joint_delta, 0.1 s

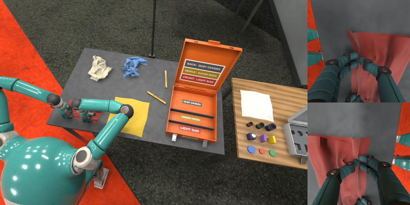R joints 120 58 -74 128 98 -88 -83, 381 -76 17, 0 -1 -100, -100 -1 0, 0, tips 0 -7 146, 12 8 147, -12 9 147. L joints 147 58 -105 129 -74 65 94, 379 73 17, 0 -1 -100, 100 2 0, 0, tips 0 7 146, 12 -9 146, -12 -8 146. Torso joints 315. Base. Camera 38 -569 1124, 46 5 -89, 19 -98 5

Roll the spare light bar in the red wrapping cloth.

R497499498499497502499500t500504499i500494500m500495500 L497497499497499499499501t500497499i500504500m500504500 B500500500
